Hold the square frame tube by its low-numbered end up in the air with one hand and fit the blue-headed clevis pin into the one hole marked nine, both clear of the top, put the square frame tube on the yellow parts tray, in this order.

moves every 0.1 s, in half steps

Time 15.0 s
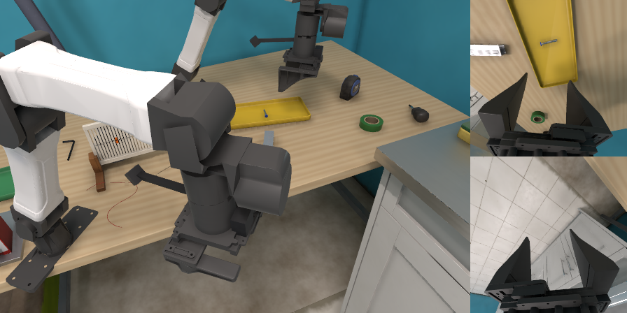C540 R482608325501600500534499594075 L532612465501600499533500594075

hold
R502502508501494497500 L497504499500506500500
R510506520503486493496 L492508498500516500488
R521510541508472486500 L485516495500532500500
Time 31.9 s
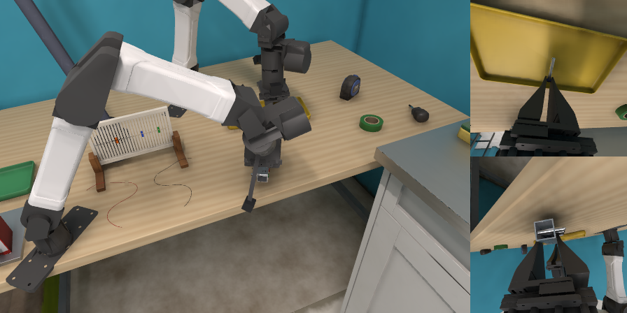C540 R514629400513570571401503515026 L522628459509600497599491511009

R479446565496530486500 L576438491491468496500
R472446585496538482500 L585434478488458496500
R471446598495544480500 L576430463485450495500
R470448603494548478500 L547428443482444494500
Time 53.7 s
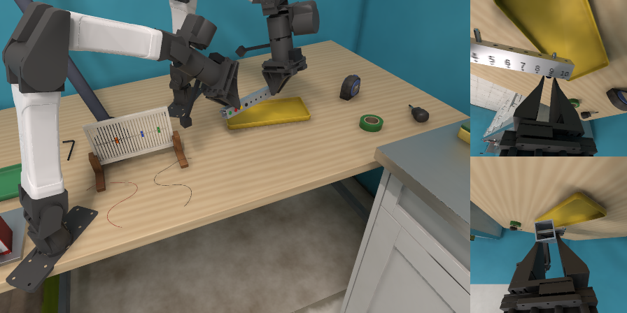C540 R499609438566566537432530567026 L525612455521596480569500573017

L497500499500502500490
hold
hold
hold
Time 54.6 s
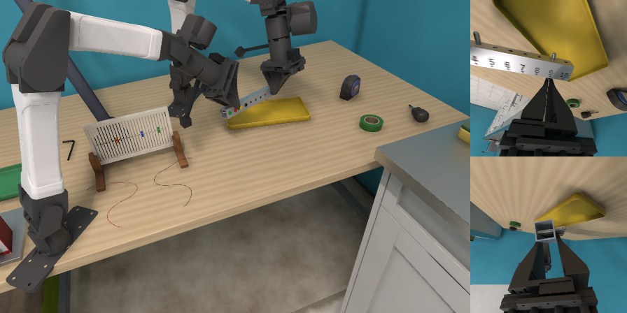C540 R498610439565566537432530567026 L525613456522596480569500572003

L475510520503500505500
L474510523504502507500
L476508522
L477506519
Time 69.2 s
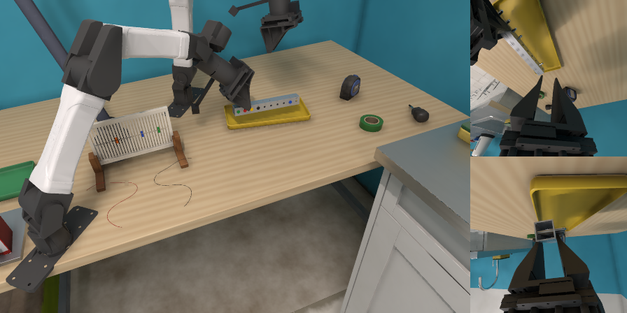C540 R506620457575565514474509596026 L524591484522597490542500591022

R504502540517532494500 L489486554498478492500
R504498521511518495500 L494492532
R505496509 L498498513499494498503
R505496504502504496500
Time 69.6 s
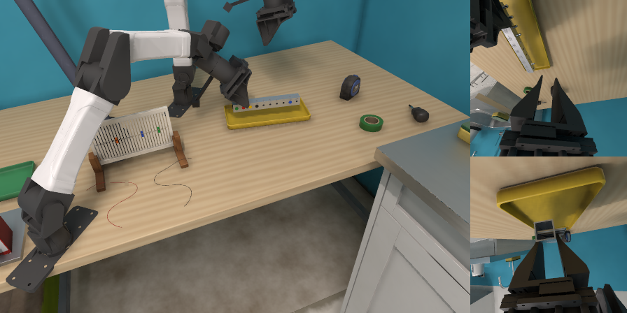C540 R506621462577564509487502599026 L522589491526596491533500594022

hold
hold
hold
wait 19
R507502503501502497500
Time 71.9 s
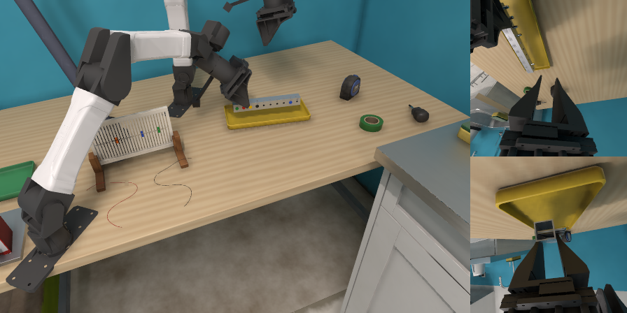C540 R506621462577564509487501599026 L522589491526596491533500594025

R509510506500500496500
R510520508
R511528507
R510530505
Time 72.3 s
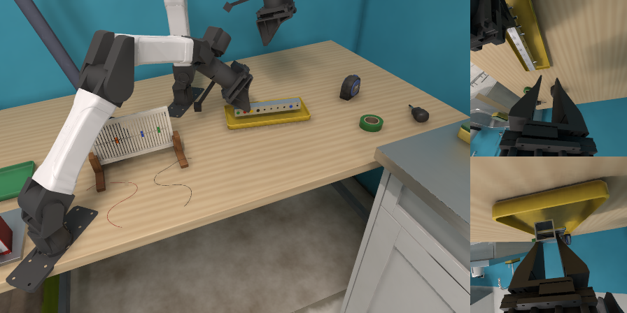C540 R506626463577564509487502599026 L522589491526596491533500594025

R508528505
R508518505
R507508503
R507502503
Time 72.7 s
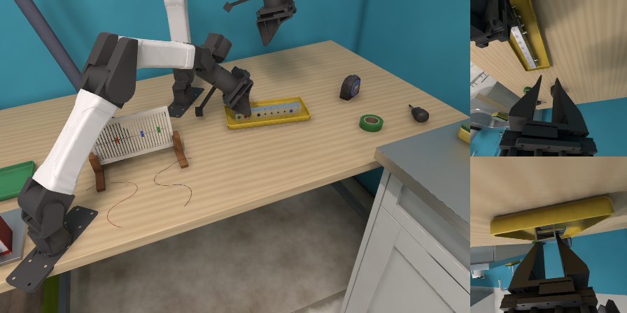C540 R507629464577563509487502599026 L522589491526596491533500594025

hold
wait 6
R504502502499500498516
hold
hold
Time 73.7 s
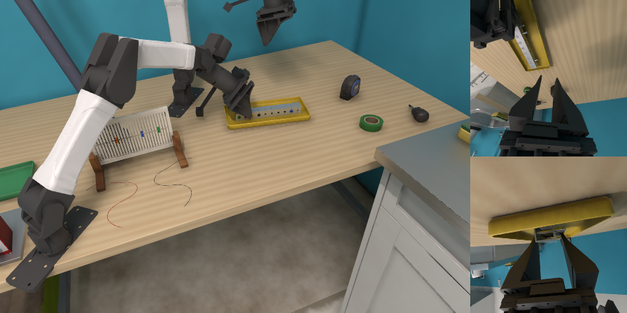C540 R507630464577563509487502599042 L522589491526596491533500594025

hold
R502498499
R497492499
R492480498
R484466493
R477450486501502497508
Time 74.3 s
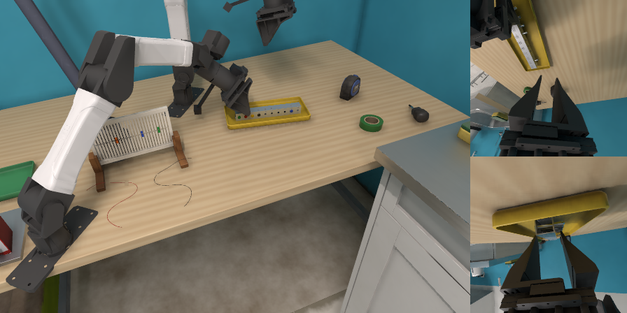C540 R506627464578562509486502599042 L522589491526596491533500594025

R472442477
R468436468500502500516
R465438463
R469444465
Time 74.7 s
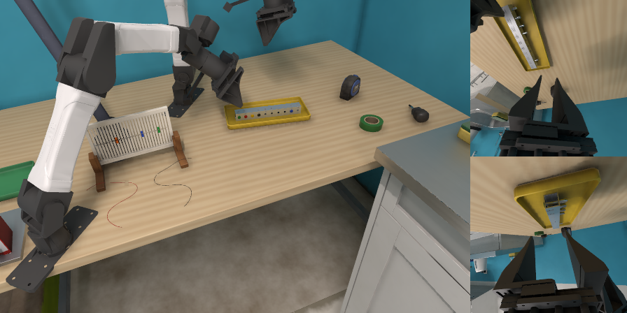C540 R499614458578562509487502599058 L522589491526596491533500594025

R477460474
R485476483
R492488491
R497494495500500500503
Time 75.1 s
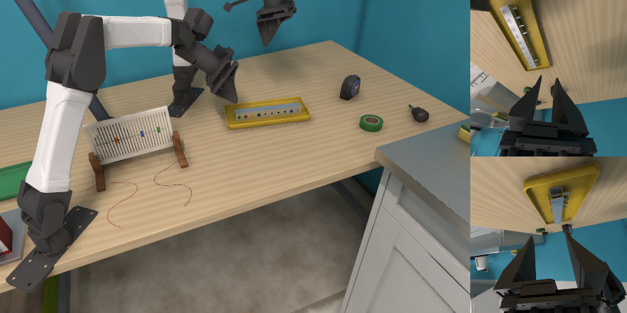C540 R497610456578562509487502599060 L522590491526596491533500594025

hold
hold
hold
hold
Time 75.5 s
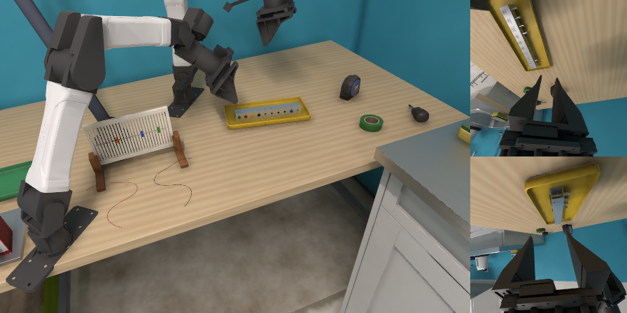C540 R497610455578562509487502599061 L522590491526596491533500594025

hold
hold
hold
hold
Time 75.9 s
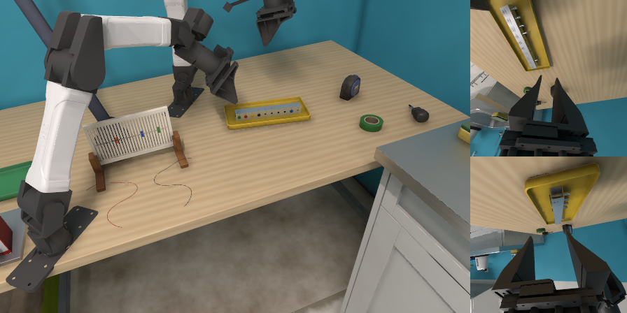C540 R497610455578562509487502599061 L522590491526596491533500594025

done
